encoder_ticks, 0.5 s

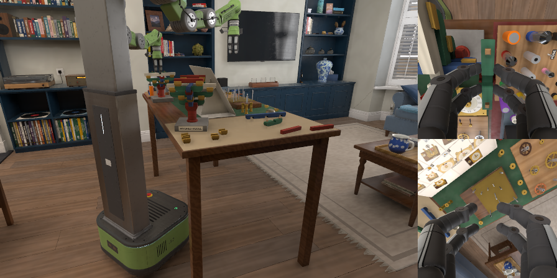R joints 0 46 40 27 119 149 94, 670 -194 1168, 0 0 -100, 90 43 0, 28, tips 18 -22 147, 18 22 146, -18 22 146, -18 -22 146. L joints 24 15 54 37 130 134 -18, 557 406 1029, 0 1 -100, 57 82 0, 13, tips 18 14 146, 18 -15 146, -18 -14 146, -18 15 146. Torso joints 837. Base. Camera -766 -1085 1158, 75 57 -33, 60 -80 -1
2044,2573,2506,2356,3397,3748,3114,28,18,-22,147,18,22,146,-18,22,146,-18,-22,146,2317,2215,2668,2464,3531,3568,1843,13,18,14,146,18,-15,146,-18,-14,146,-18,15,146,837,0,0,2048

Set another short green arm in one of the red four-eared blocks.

2045,2573,2506,2356,3397,3748,3114,28,18,-23,147,18,22,147,-18,23,146,-18,-22,146,2317,2215,2668,2464,3530,3569,1843,19,18,18,146,18,-18,146,-18,-17,146,-18,18,146,837,0,0,2048
